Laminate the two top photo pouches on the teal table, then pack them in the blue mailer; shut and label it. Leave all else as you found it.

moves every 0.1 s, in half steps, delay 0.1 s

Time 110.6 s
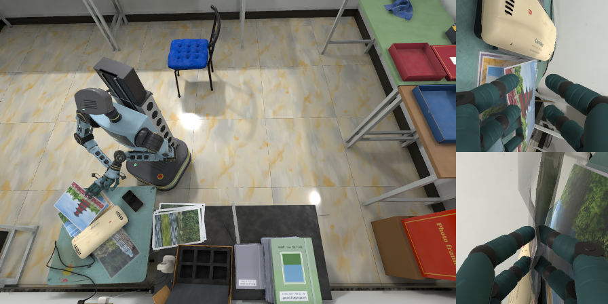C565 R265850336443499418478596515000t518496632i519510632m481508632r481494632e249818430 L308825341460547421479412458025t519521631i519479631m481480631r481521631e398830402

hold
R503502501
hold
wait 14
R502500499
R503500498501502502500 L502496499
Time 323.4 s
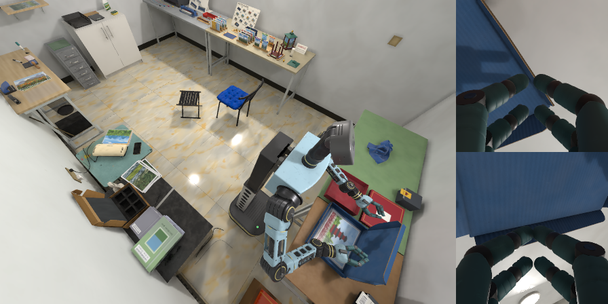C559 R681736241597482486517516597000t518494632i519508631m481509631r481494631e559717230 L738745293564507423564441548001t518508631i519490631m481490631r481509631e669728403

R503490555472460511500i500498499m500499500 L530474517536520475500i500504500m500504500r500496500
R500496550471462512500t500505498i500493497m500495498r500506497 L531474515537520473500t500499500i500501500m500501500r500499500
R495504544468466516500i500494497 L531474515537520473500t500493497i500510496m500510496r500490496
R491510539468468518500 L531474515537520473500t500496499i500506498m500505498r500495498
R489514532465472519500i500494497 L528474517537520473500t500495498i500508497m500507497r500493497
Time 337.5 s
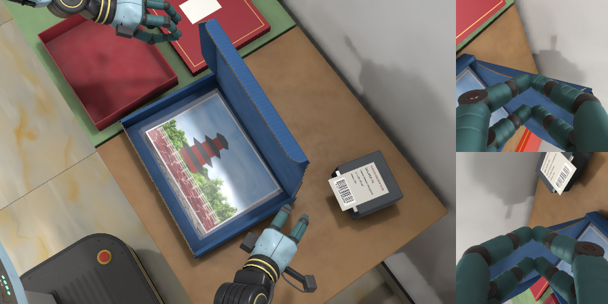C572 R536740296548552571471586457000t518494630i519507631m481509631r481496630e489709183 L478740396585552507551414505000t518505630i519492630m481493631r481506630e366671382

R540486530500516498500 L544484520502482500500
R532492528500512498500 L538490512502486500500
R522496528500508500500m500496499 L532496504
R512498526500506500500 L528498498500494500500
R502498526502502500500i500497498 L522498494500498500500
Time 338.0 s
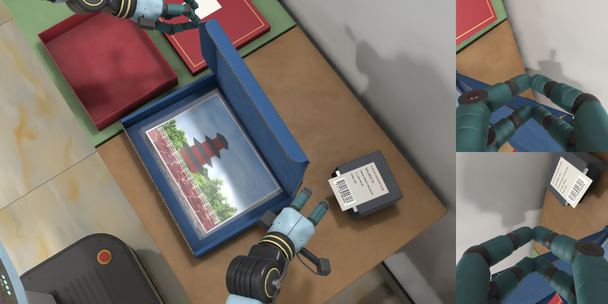C572 R543738303554552566467586460000t518494630i519507631m481509631r481496630e491712192 L486738399584552515551414509000t518505630i519492630m481493631r481506630e376667382

R498498524 L518498490500502500500
R494498522500496500500 L514498488500506500500
R492498518500492500500m500496498 L512498488500508500500
R490498518500490500500i500497499 L510498488500508500500
R490498518500490498500 L510498488500510500500r500497499
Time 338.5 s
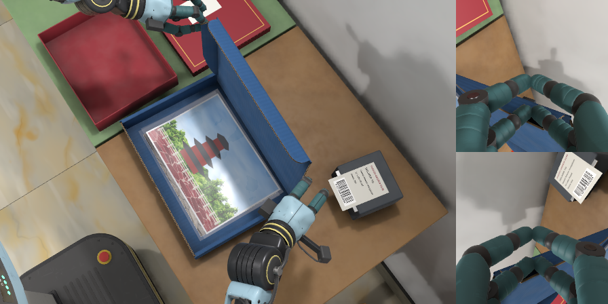C572 R542738307552552568469586459000t518494630i519507630m481509631r481496630e492713196 L490738397585552512551414507000t518505630i519492630m481493631r481506630e379668382

R490500518500490498500 L510498488500510500500
R490500518500490500500 L510498490500508498500
R490500516 L508500490500506498500
R492500512500494500500 L506500492500506500500
R492500510 L504500492
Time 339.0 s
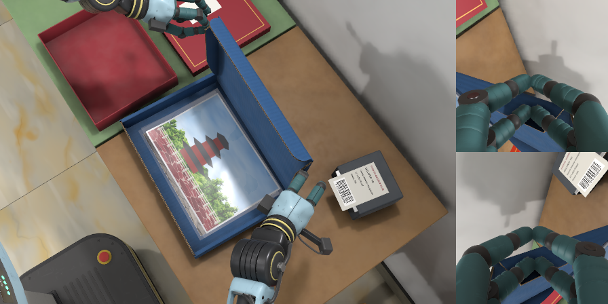C572 R541738310548552571471586457000t518494630i519507630m481509631r481497629e493712198 L491738396585551508551414505000t518505630i519492630m481493631r481505629e379670382

hold
Rm500496498
hold
Lm500503498
hold
R496500504m500496499 Lr500499499
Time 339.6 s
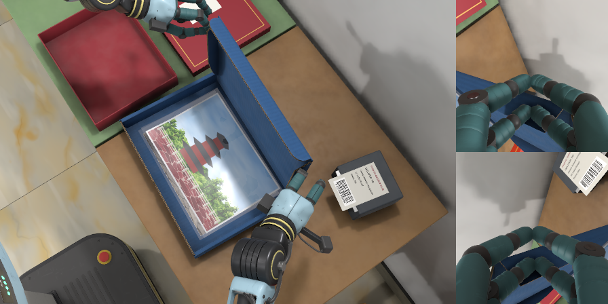C572 R541738311548552571472586457000t518494630i519507630m481509630r481497629e493712198 L492738396585552507552414504000t518505630i519492630m481492631r481505629e379670382

R498500500 L502500492
R500500494r500501500 L506500486
R504500488m500496498 L508500480r500499500
R508500480 L512498474
R512500476 L516498468
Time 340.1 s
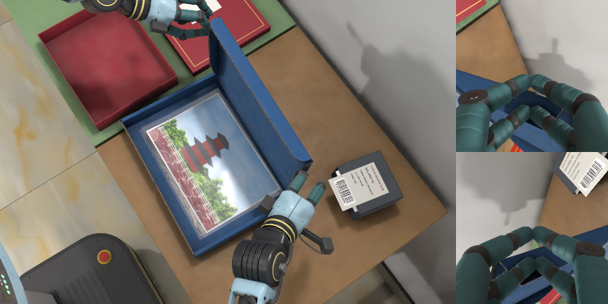C572 R542738309548552571472586457000t518494630i519507630m481510631r481497629e493711196 L493738394585552507551414504000t518505630i519492630m481492630r481504629e381669382

R512500472 L516498466
R514500472i500496499 L516498466
R512500472r500501499 L516498468
R512500474 L514498472
R512500476m500497499 L512498476
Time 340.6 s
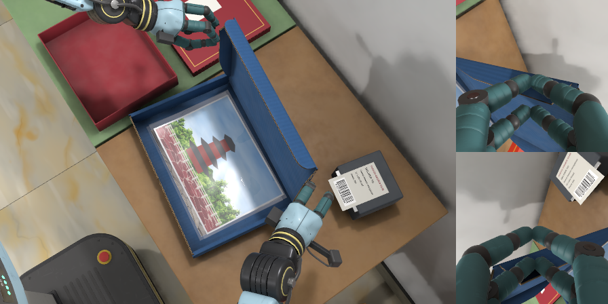C572 R545738304547552571472586457000t518494630i519507631m481509630r481496630e493709192 L496738388585552507552414504000t519505630i519492630m481492630r481505629e385667381

R508498482 L508498482
R504498486m500497499 L504498488
hold
hold
hold
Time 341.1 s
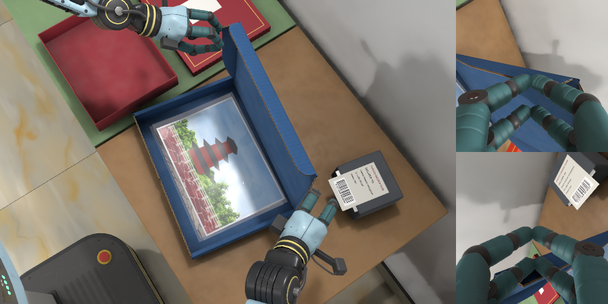C572 R546738301547552571472586457000t518494630i519507631m481509630r481496629e493708190 L497738386585552507552414504000t519505630i519492630m481492630r481505629e387667381

hold
R498500496500502500500 L494498502
R498498496502504500500 L488498506
R496498492500508500500m500496498 L480498516500502500500
R496498492500512500500m500496498 L474498526
R494498490500514500500m500496499 L474498540500502498500m500504499
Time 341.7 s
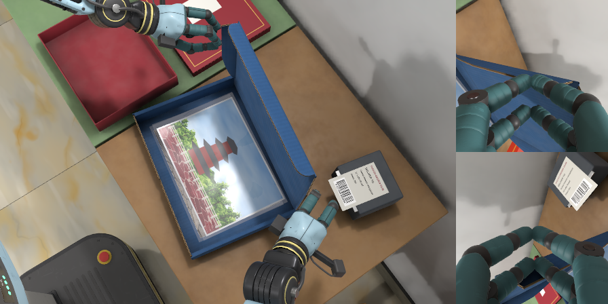C572 R546738300550552570470586458000t518494630i519507631m481509630r481496629e492709190 L495738388585552506552414504000t519505630i519492630m481492630r481505629e384668381

R494498492500514500500r500503499 L482500548
R496500492500516500500i500497498 L498498548
R496500492500516500500 L514498544
R496500492500516500500 L532498534t500499500
R496498492500516500500i500497499 L542498522
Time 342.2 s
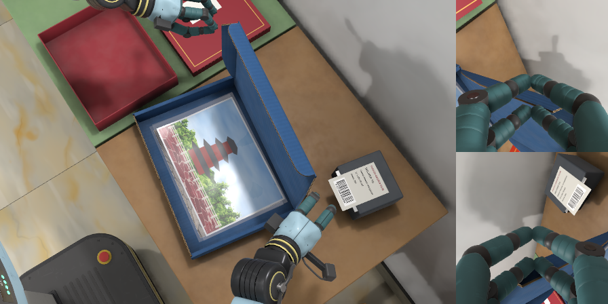C572 R546738299557552564465586462000t518494630i519507630m481509631r481496630e491711190 L496738398586551505551414503000t519506630i519492630m481493631r481506630e383672382

R498498494500514500500 L542498510
R496498498500510500500 L538498498t500498499
R494500502 L528498490500502500500
R492500506 L520496486r500497499
R492500510500498498500 L512496486502504500500
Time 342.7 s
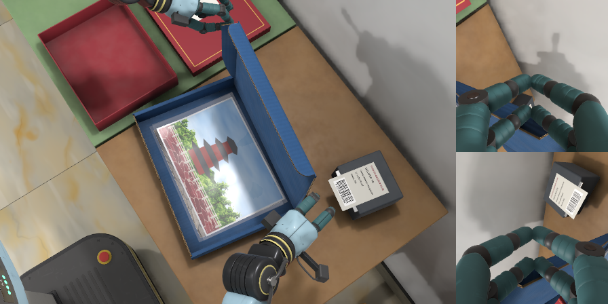C572 R545738299561552560463586464000t518494630i519507630m481509631r481496630e491713192 L503738398586551504551414503000t519506630i519492630m481493631r481506630e390674381

R492498512500494498500e498508512 L508498486502506500500
R492498512500492500500 L504498486500508500500
R490498512502492500500 L502498486500510500500
R490498514502490500500 L500498488500510500500
R490498514500490500500 L500498488500510500500
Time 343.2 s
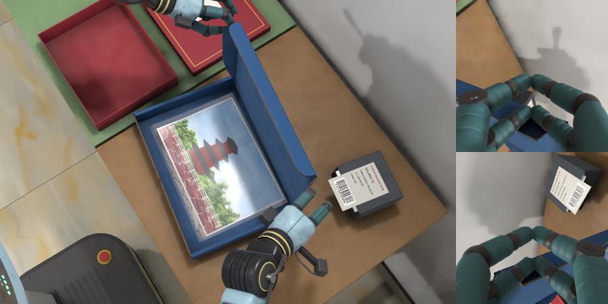C572 R544738302558551563465586462000t518494630i519507630m481509631r481496630e490714193 L504738396586552500552414500000t519506630i519492630m481492631r481505630e390675381

R490498512500492500500 L500498488500508500500
R492498508500494500500 L500500488500506500500
hold
R494500504r500501500 L502500490r500499500
L502500490500502500500
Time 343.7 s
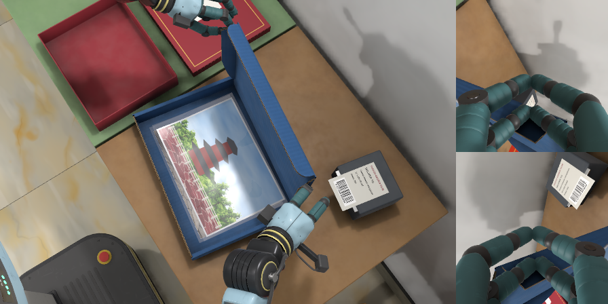C572 R543738303556551565467586461000t518494630i519507630m481510631r481498629e491713193 L504738395586551497551414498000t519506630i519492630m481492631r481504629e390676381

Rm500496498
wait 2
R498500502 L502500492500500500500
R498500498500502500500 L500500494m500504498
R500500492 L496500498500498500500
R502500486500504500500i500496499r500499500 L494500500500496500500
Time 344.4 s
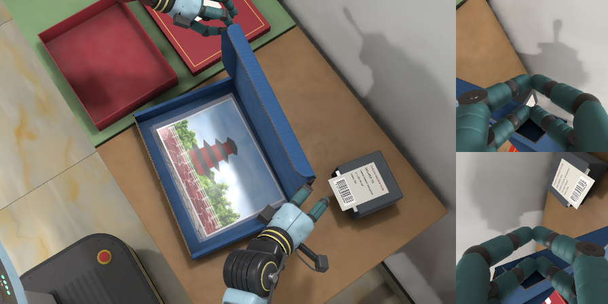C572 R543738303556551565466586461000t518494630i519507630m481510631r481497629e491713193 L504738395586551497551414498000t519506630i519492630m481492631r481505629e389677381

R504500482500506500500r500500499 L492500502500494500500
R504500482500506500500r500501499 L490498504500494500500r500499499
R504500486500506500500m500497499 L488498504500492500500
R502498488500506500500m500497499 L488498502500492500500
R500498492500506500500r500502500 L490500498
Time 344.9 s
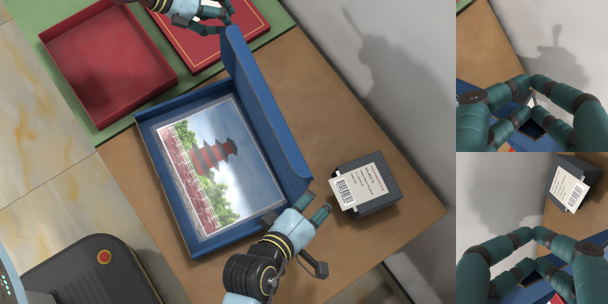C572 R544738300559552562465586462000t518494630i519507631m481509630r481496629e490713191 L503738396586551501551414501000t519506630i519492630m481492630r481506629e388675381

R498498498 L492500494
R496500504 L496498492
R496500508500498500500 L500498490502502500500
R494498510500496500500 L502498490500504500500
R494498510500494500500m500496499 L504498490500506500500
